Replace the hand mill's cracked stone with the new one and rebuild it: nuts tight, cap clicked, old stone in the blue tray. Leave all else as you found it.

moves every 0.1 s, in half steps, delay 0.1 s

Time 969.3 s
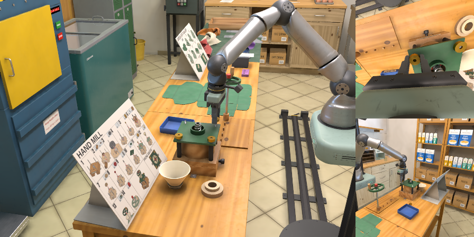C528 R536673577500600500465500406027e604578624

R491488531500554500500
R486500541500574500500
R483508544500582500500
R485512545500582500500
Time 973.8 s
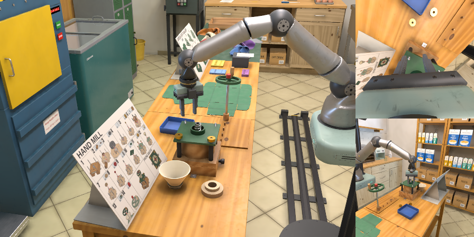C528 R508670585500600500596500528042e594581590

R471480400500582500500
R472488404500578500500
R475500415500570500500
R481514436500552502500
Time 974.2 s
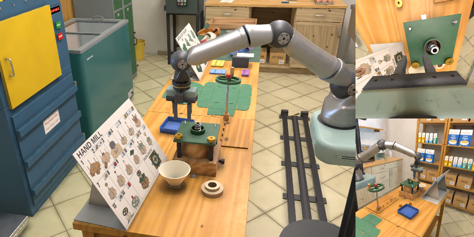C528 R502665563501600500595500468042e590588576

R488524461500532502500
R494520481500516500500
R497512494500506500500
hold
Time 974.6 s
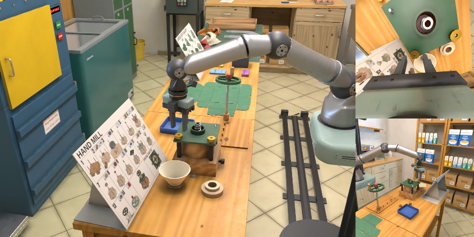C528 R499669553500600500582500443042e587595570

hold
hold
hold
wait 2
R500512500
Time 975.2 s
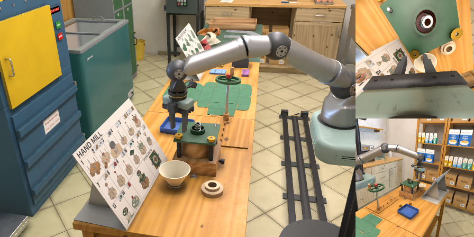C528 R499669553500600500582500442042e587595570

R500524500
R500532500
R500532500
R500526500
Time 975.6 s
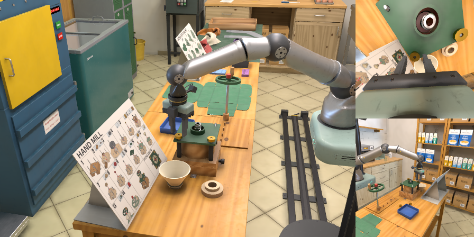C528 R499674553500600500582500442042e586596569

R500518500
hold
R500502500
R500500500500500500460
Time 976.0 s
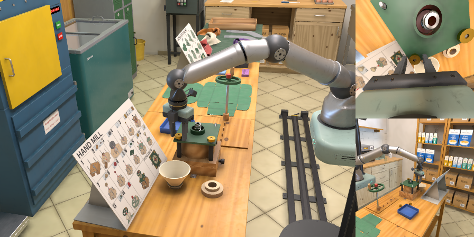C528 R499678553500600500582500442042e586598569

R500500500500500500460
R500500500500500500464
hold
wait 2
R500500500500452500500
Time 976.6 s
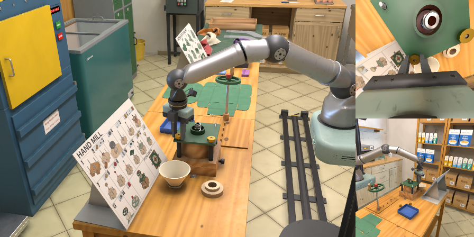C528 R499678553500600500582500442027e586598569

R500500500500404500500
R500500500500388500500
R500500500500386500500
R500500500500386500500
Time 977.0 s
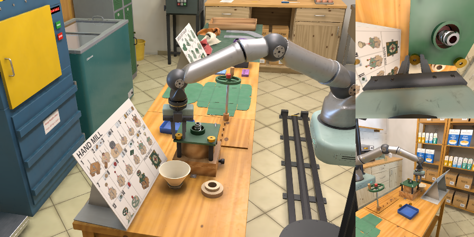C528 R499678553500600500600500507027e585597572

R500500500500386500500
R500500500500386500500
R500500500500386500500
R500500500500386500500
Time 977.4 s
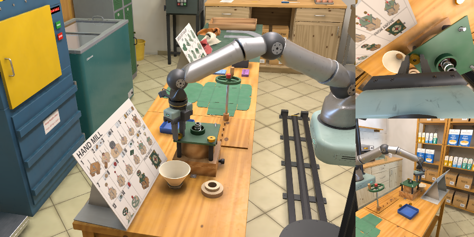C528 R499678553500600500559500581027e584597576

R500500500500386500500
R500500500500386500500e491506529
R500500500500386500500
R500500500500386500500
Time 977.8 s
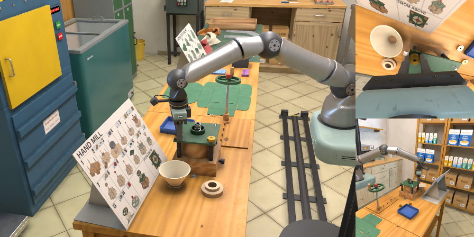C528 R499678553500600500475500597027e583598582

R500500500500388500500
R500500500500386500500
R500500500500386500500
R500500500500386500500
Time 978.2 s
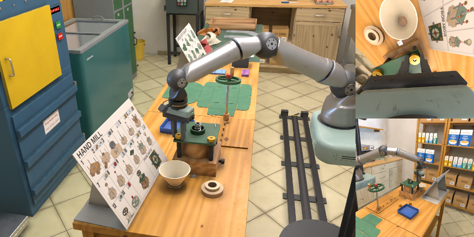C528 R499678553500600500410500544027e581599586

R500500500500386500500
R500500500500386500500
R500500500500388500500
R500500500500388500500
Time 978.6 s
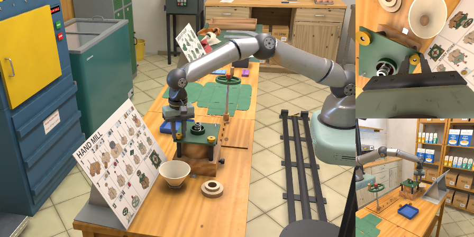C528 R499678553500600500409500459027e580602590

R500500500500386500500
R500500500500386500500
R500500500500394500500
R500500500500434500500
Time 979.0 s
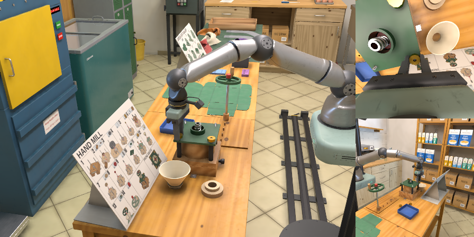C528 R499677553500600500471500404027e579604593

hold
R500500500500496500500
hold
hold
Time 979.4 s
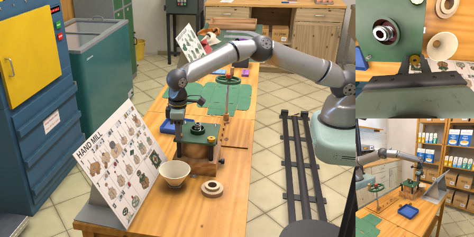C528 R499677553500600500491500400027e578605594

R500500500500500500515
hold
hold
hold
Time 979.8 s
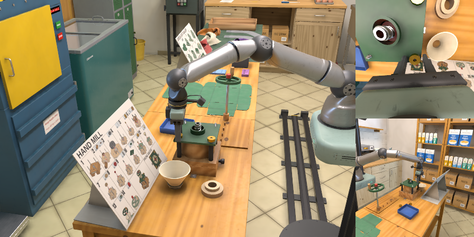C528 R499677553500600500491500400042e578605594

R500500500500510500500
R500500500500550500500
R500500498500594500500e503494492
R500500498500614500500
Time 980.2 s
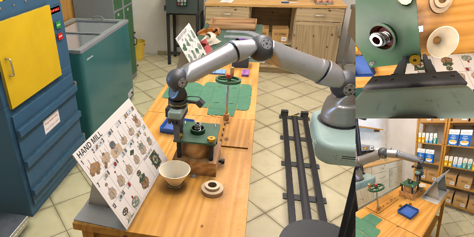C528 R499677553500600500465500406042e579604593

R500500500500616500500
R500500500500618500500
R500500500500618500500
R500500500500616500500
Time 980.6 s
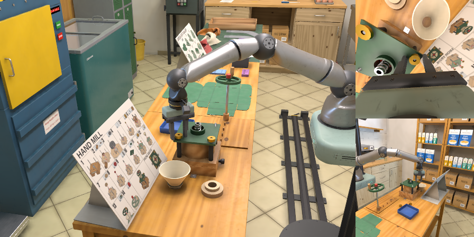C528 R499678553500600500405500469042e580602590

R500498500502616500500
R500500500500618500500
R500500500500618500500
R500500500500616498500
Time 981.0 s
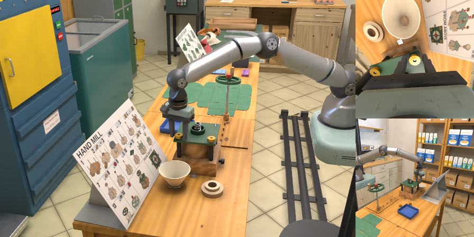C528 R499678553500600500417500555042e581599586

R500500500500616500500e502498486
R500502500500616500500
R500500502500618500500
R500500498500616500500
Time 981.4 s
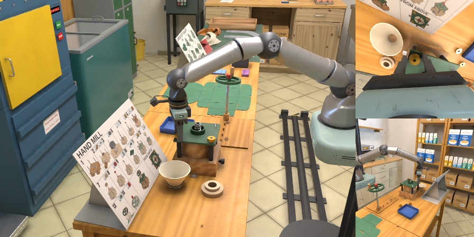C528 R499678553500600500491500600042e582599582

R500500500500616500500
R500500500500618500500
R500500500500618500500
R500498500500616500500
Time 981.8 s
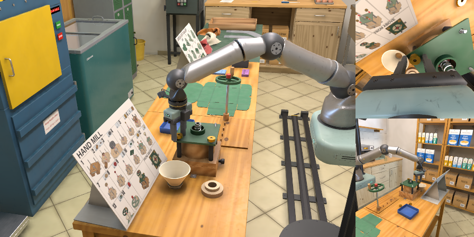C528 R499678553500600500572500569042e583598577

R500498500500612500500
R500500500500592500500
R500500500500566500460
R500500500500534500460
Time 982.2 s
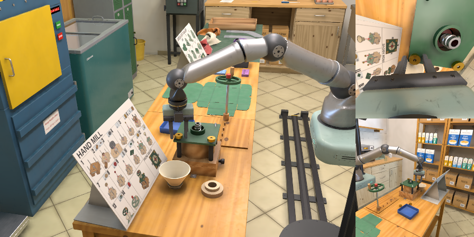C528 R499678553500600500600500500042e585598573

R500500500500510500460
hold
R500500500500492502500
R500500500500452500500
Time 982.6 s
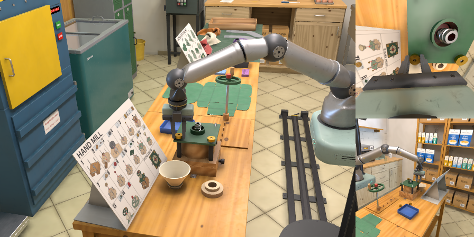C528 R499677553500600500600500491027e585598572

R500500500500410500500
R500500500500392500500
R500500500500388500500
R500500500500388500500
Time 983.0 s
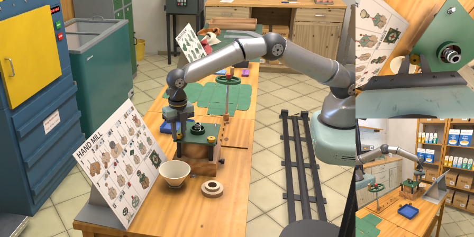C528 R499677553500600500584500554027e584597575

R500500500500388500500
R500500500500388500500
R500500500500388500500e493504527
R500500500500388500500
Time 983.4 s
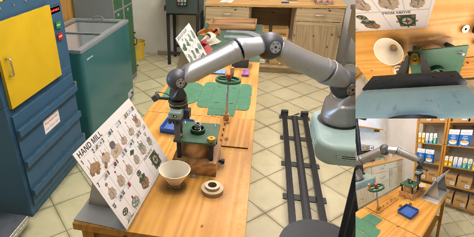C528 R499677553500600500513500599027e583598579

R500500500500388500500
R500500500500388500500
R500500500500388500500
R500500500500388500500
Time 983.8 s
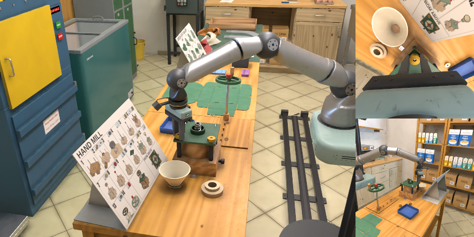C528 R499677553500600500434500575027e582599584

R500500500500388500500
R500500500500388500500
R500500500500390500500
R500500500500388500500
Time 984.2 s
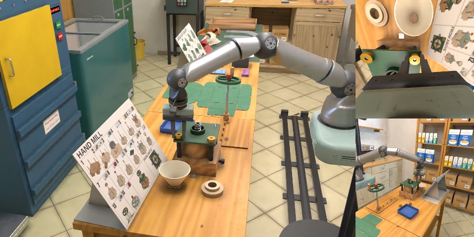C528 R499677553500600500400500499027e581600588

R500500500500388500500
R500500500500388500500
R500500500500388500500
R500500500500388500500
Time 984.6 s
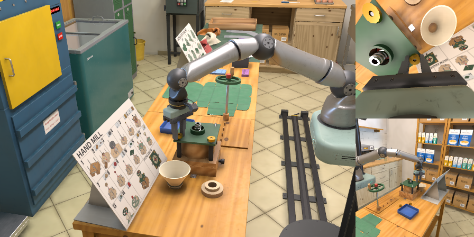C528 R499677553500600500435500424027e580602592

R500500500500396500500
R500500500500436500500
hold
hold
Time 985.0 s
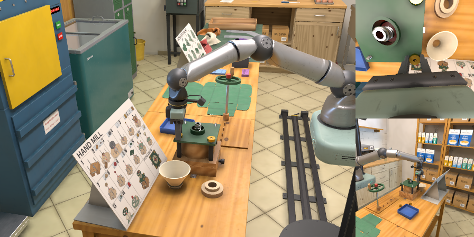C528 R499677553500600500490500400027e579604594

hold
R500500500500500500515
hold
hold
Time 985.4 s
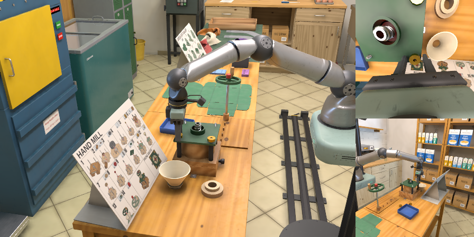C528 R499677553500600500490500400042e579604594

hold
R500500500500526500500e496504502
R500500500500574500500
R500502500500608500500
R500500498500616500500
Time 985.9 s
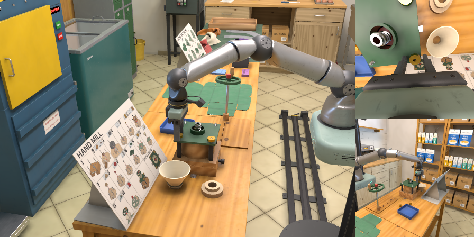C528 R499677553500600500465500406042e579604594

R500500500500616500500
R500498500500618500500
R500500500500618498500
R500500500500616500500
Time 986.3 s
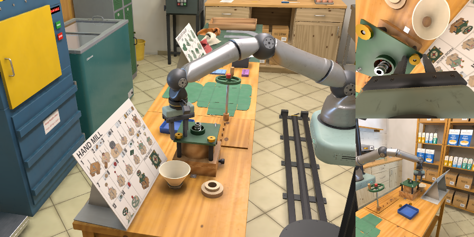C528 R499677553500600500405500469042e580601590

R500500500500616500500
R500498500500618500500
R498500500500618500500
R500500500500616500500
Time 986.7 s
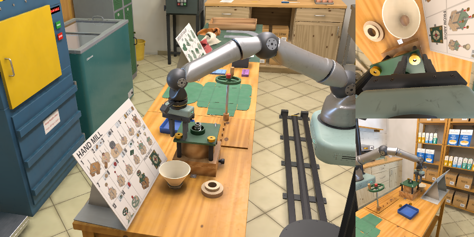C528 R499677553500600500417500555042e581599585

R502500500500616500500e503496486
R500500500500618500500
R500500500500618500500
R500500498500616500500
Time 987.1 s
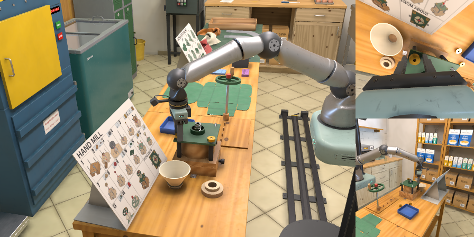C528 R499677553500600500491500600042e583598582

R500500500500616500500
R500500502500618500500
R500500500500618500500
R500500500500616500500
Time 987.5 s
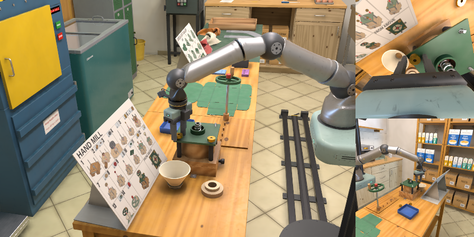C528 R499677553500600500572500569042e584598577

R500500500500602500500
R500500500500580500500
R500500500500550500460
R500500498500522502460
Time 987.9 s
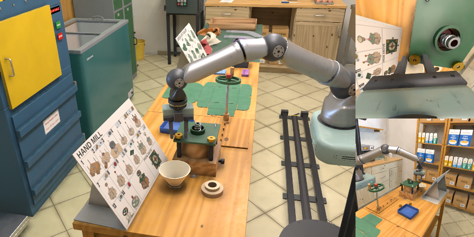C528 R499677553500600500600500500042e585598572

R500500500500504502460
R500498500500500500490
R500498500500474500490
R500498500500428500490
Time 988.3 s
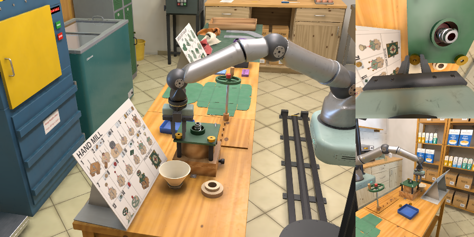C528 R499677553500600500599500490027e585597572

R500498500500398500500
R500498500500388500500
R500498500500388500500
R498498500500388500500
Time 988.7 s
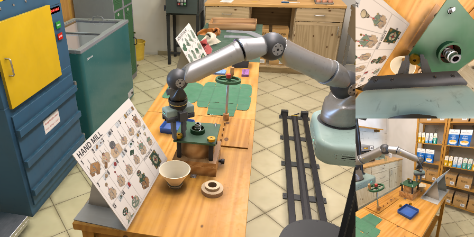C528 R499677553500600500584500555027e584597575

R498498500500388500500
R498498500500388500500
R498498500500388500500e491506527
R498498500500388500500
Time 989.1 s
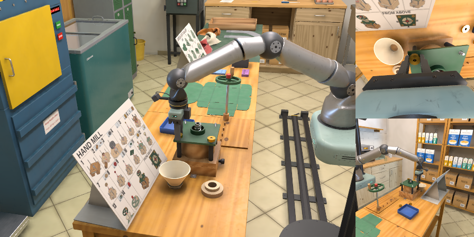C528 R499677553500600500513500599027e583598580

R498498500500390500500
R498498500500388500500
R498498498500388500500
R498498498500388500500
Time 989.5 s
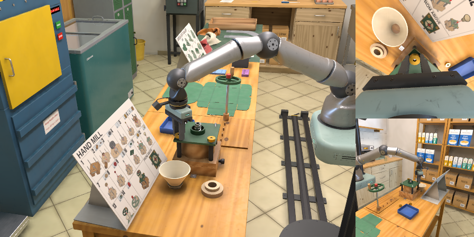C528 R499677553500600500434500575027e582599585

R498498498500388500500
R498498498500388500500
R498498498500388500500
R500498498500388500500
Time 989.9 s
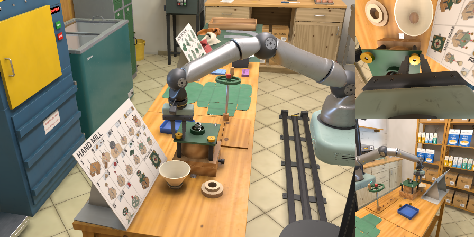C528 R499677553500600500400500499027e580601588

R500498498500388500500
R500498498500388500500
R500498498500388500500
R500498498500390500500
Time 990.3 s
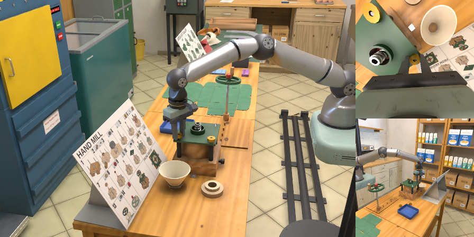C528 R499677553500600500435500424027e579603592

R500498498500414500500e494514515
R500498498500458500500
hold
hold
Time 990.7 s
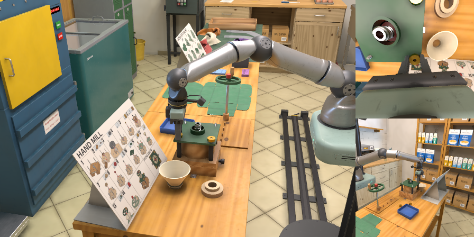C528 R499677553500600500490500400027e578605595

R500500500500502500515
hold
hold
R500500500
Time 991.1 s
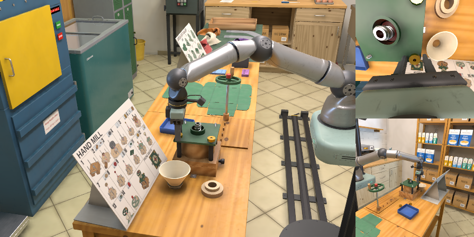C528 R499677553500600500490500400042e578605595

R500500500500508500500
R500500500500550500500
R500500500500594500500
R500500500500612500500
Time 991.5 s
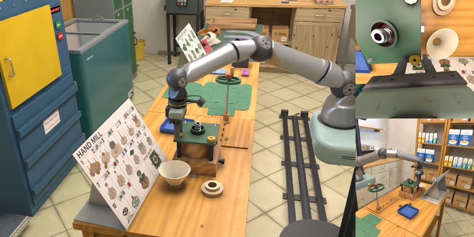C528 R499677553500600500474500403042e579605594

R500500500500616500500
R500500500500618500500
R500500500500618500500
R500500500500618500500
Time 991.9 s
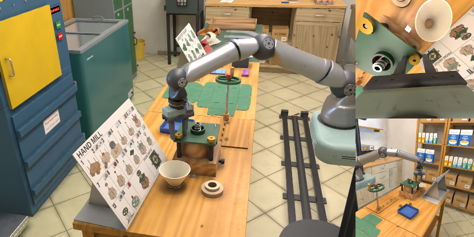C528 R499677553500600500409500459042e580602590

R500500500500616500500
R502500500500616500500
R500500500500618500500
R500498500500618500500
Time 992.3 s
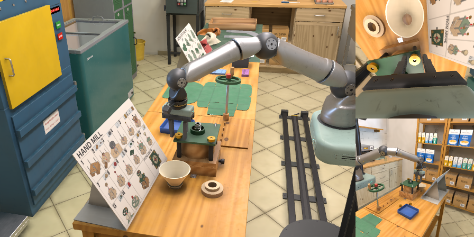C528 R499677553500600500411500545042e581600586

R500500500500616500500e503496488
R500500500500616500500
R500502500500618500500
R500500498500618500500
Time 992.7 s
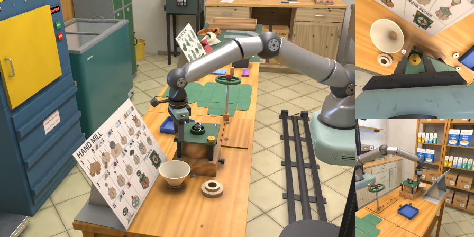C528 R499677553500600500480500598042e582598582

R500500500500616500500
R500500502500616500500
R500500500500618500500
R500498500500618500500
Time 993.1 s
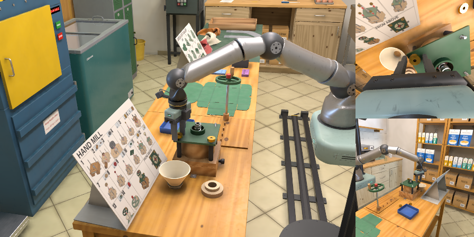C528 R499677553500600500564500577042e583598577

R500498500500612500500
R500500500500592502500
R500500500500566502460
R500500500500534500460
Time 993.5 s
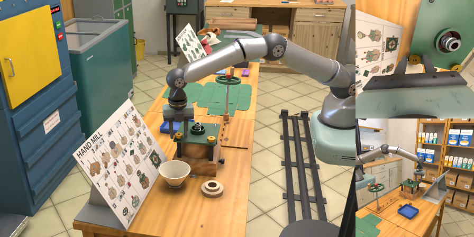C528 R499677553500600500600500505042e585597573

R500500500500510500470
hold
R500500500500492500500
R500500500500452500500
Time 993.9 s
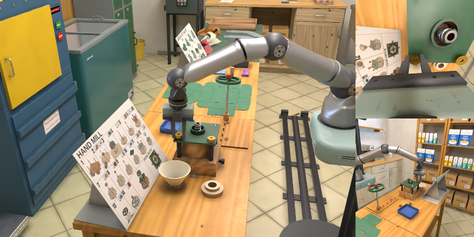C528 R499677553500600500599500490027e585597572

R500500500500410500500
R500500500500390500500
R500500500500388500500
R500500500500388500500
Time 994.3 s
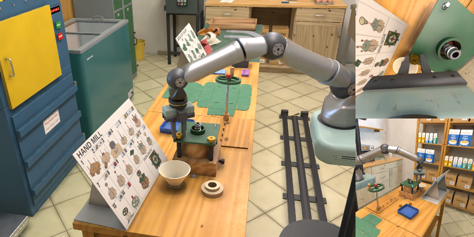C528 R499677553500600500589500545027e584597575

R500500500500388500500
R498500500500388500500
R498500500500388500500
R498500500500388500500
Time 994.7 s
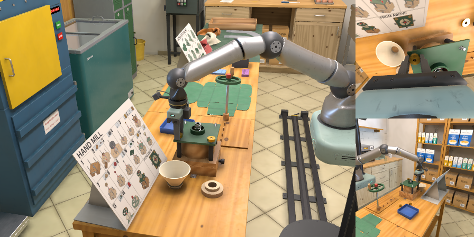C528 R499677553500600500524500597027e583598579

R498500500500388500500e493506523
R498500500500388500500
R498500500500390500500
R498500500500390500500
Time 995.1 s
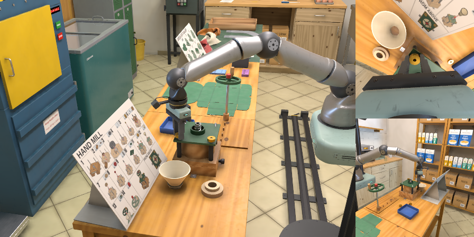C528 R499677553500600500442500582027e582599584

R498500498500388500500
R498500498500388500500
R500500498500388500500
R500500500500388500500
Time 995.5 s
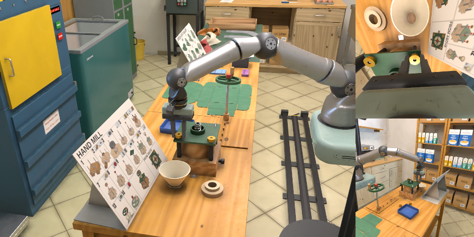C528 R499677553500600500401500510027e581600588

R500500500500388500500e494514521
R500500498500388500500
R500500498498388500500
R500500498498388500500
